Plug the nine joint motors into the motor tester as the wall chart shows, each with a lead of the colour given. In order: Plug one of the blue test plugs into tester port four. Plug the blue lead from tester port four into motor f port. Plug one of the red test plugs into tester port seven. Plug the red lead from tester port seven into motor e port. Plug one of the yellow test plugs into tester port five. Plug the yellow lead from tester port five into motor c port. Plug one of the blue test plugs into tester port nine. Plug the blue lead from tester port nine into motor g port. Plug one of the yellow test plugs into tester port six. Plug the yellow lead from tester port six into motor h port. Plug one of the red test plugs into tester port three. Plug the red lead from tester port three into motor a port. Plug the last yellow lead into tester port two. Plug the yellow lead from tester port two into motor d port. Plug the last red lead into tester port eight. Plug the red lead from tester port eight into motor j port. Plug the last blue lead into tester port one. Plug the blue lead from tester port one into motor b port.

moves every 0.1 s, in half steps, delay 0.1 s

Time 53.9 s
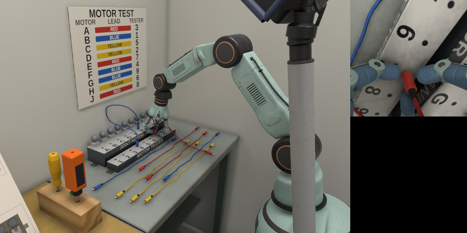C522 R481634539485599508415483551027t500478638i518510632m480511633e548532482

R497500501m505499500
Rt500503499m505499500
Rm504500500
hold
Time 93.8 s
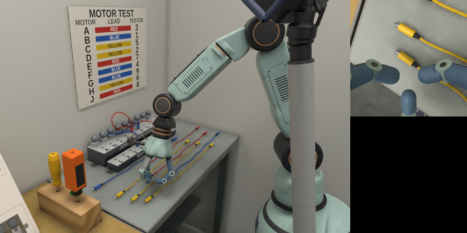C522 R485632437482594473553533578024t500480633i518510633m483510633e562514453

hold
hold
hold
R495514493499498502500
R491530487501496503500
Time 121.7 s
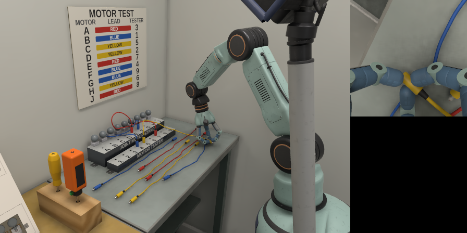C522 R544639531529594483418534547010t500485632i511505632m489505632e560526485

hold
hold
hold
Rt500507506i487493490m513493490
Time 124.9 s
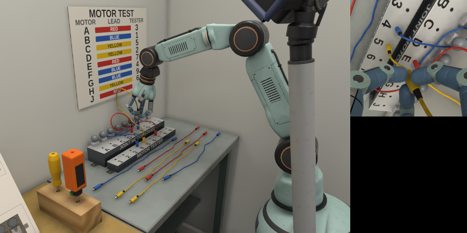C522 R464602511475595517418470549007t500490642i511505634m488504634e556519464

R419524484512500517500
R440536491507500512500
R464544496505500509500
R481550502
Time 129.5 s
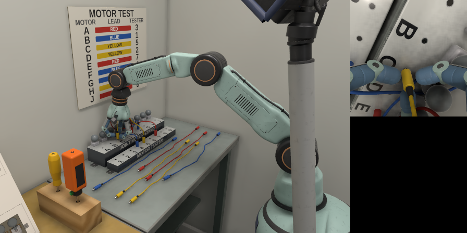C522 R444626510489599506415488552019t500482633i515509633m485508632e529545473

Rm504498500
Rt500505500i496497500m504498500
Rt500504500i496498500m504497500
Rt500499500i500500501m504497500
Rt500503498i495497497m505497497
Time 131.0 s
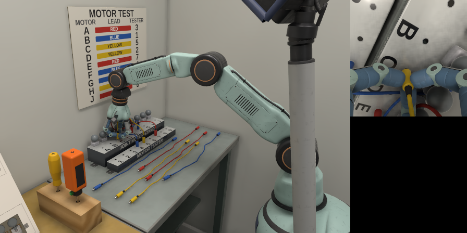C522 R444626510489599506415488551006t500487632i509506632m491505632e529545473

R500516500
R497518501501500498500
R497522501
R500524500
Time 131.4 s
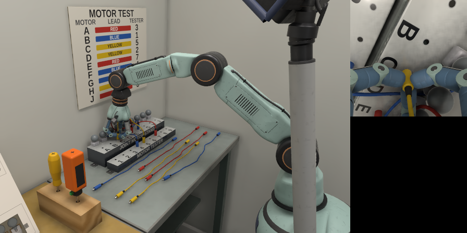C522 R444627510489599506415488551006t500487632i509506632m491505632e529545473

R500522500
R500520500
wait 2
R500514500t500515489i481489483m518489483
R500508500t500506495i491494492m508495492
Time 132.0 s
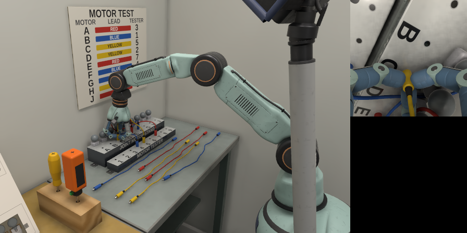C522 R444628510489599506415487551006t500487632i509506632m491505632e529545473

R500502500t500496500i503501499m496502499
R500494500t500493501i508504501m492505501
R503478499t500492502i509505502m491505502
R505464498t500495501
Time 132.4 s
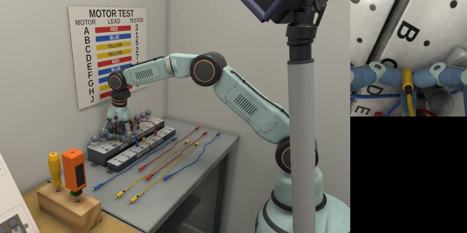C522 R444627510490599506415488551017t500482632i514508632m486508631e529545473

R509458495500506500500t500499500i502501500m498501501
R512456493499514497500
R519454487496524494500
R526454483495532493500
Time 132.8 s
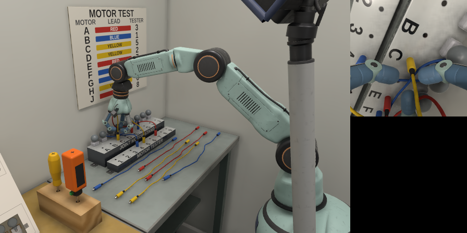C522 R447616508492600506421490560024t500480633i517510632m482510633e532540471

R532464480493536492500
R538472476493536492500
R542484473493536492500
R547492471492536494500
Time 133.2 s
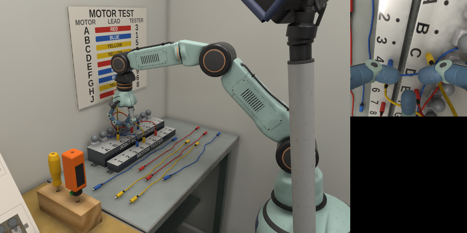C522 R454610504498600503437496577024t500480633i517510632m483510633e535536470

R550498470490536493500
R550500469489536495500
R547506467491536496500
R545510466491536496500
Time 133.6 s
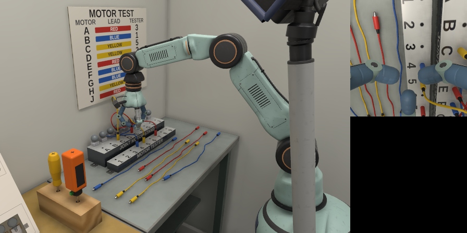C522 R467610496502600495464505593024t500480633i517510632m483510633e544527467

R543514465488536497500
R543516465488536497500
R542516463490536497500
R542518463489536499500
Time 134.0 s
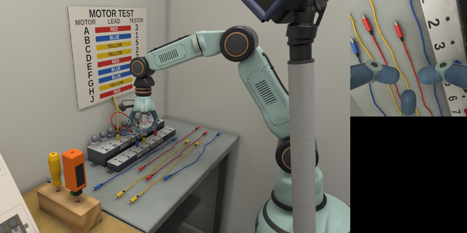C522 R475613489501599488488512599024t500480633i517510632m483510633e549523465

R544518463489536499500
R544518463489536499500
R544518463491536500500
R544520463490538502500
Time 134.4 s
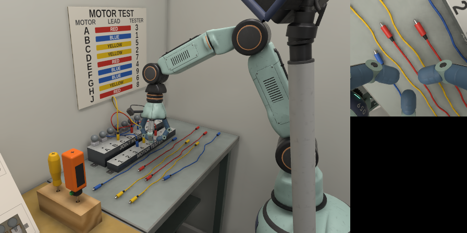C522 R484617480497598481515519597024t500480633i517510632m483510633e557518462

R541520464489536504500
R541524466489536504500
R537530469490536502500
R533536473491536505500
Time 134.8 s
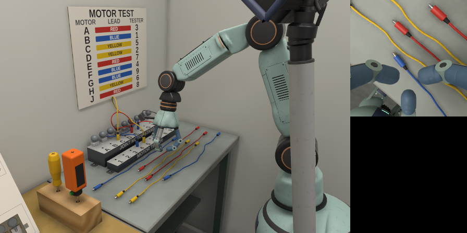C522 R493622473489596476541527587024t500480633i517510632m483510633e566514459

R526540477491534505500
R522542482493532505500
R515534487496522505500
R510522494496514503500
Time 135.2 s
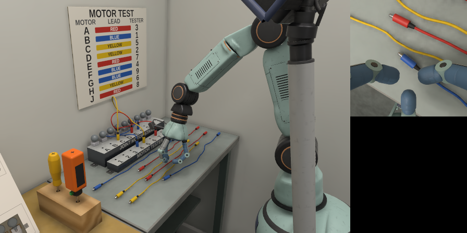C522 R499631468479594474560533573024t500480633i517510632m483510633e569512458

R505510498
R503502499500502500500
hold
hold
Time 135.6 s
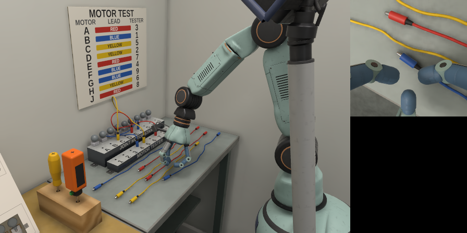C522 R500633467477594474563535570024t500480633i517510632m483510633e570512458

R493516492
R487532485
R485536484501498498500
R489534486
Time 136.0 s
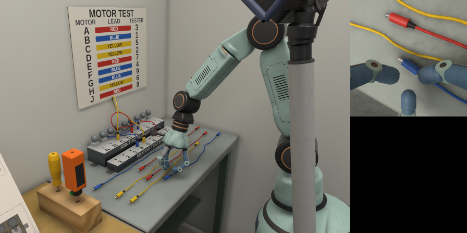C522 R498637465477594474563534570024t500480633i517510632m483510633e567513459

R495528493
R499524497
R505514494
R511504490
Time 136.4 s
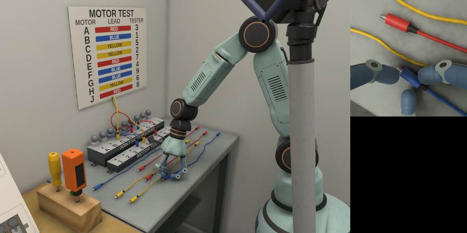C522 R497643464478594475562534570024t500480633i517510632m483510633e561516460

R514498489
R511500490
R502500496
R496500503
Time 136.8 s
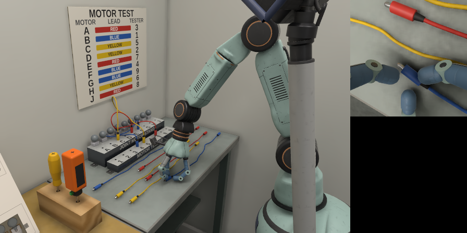C522 R499643462478594475562534571024t500480633i517510632m483510633e563515459

R496500505
hold
R500500500
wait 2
R500500500499506502500
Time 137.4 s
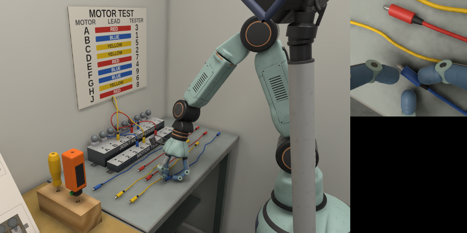C522 R499643462478594475562534571024t500480633i517510632m483510633e562515460

R499502502499512502500
R499502502500514500500
R497504501500514500500
R497508501500512500500
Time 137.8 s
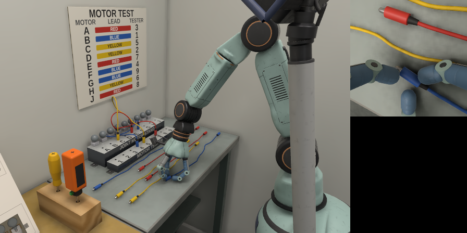C522 R498644462475594476567534566024t500480633i517510632m483510633e563515459

R499510502
R500506500500502500500
hold
hold
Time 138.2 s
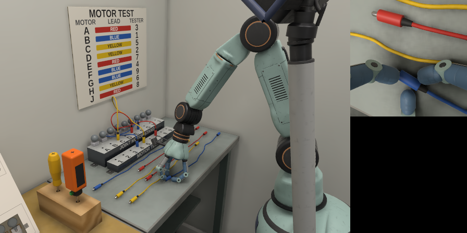C522 R498645463474594477570534562023t500480633i517510632m483509632e562515460

hold
Rt500506500i496498500m504498500
hold
Rt500499500m504498500
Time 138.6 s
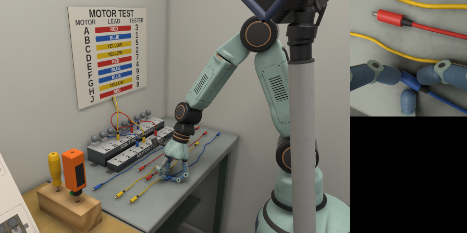C522 R498645463474594477570534562019t500483632i516509632m485508632e562515460

Rt500497500i496498500m504498500
Ri500501500m504498500
Rm504498500
R500502500t500505498i493497496m506497496
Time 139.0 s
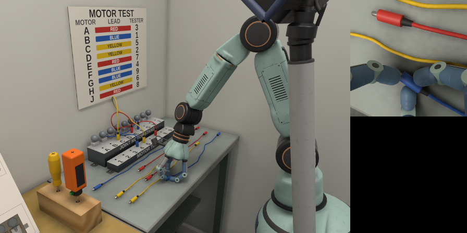C522 R498645463474594477570535562015t500481632i513508632m489506633e562515460

Rt500511494i486492490m513493489
Rt500515490i481489484m517491483
Rt500513492i482490485m517491484
Rm517492485
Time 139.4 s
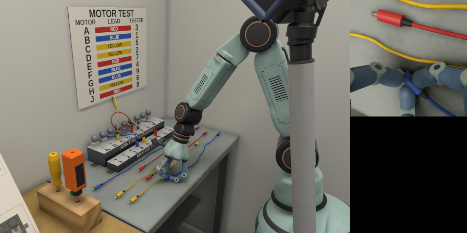C522 R498645463474594477570535562011t500485631i512507631m490504631e562515460

hold
hold
hold
R502496501
R503486504
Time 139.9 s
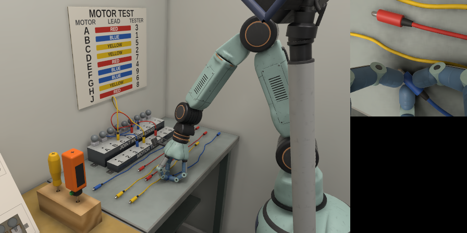C522 R498645463474594477570535562010t500485631i512507631m490504631e562515460

R508470511
R517454519m518494485
R519458520
R511480510
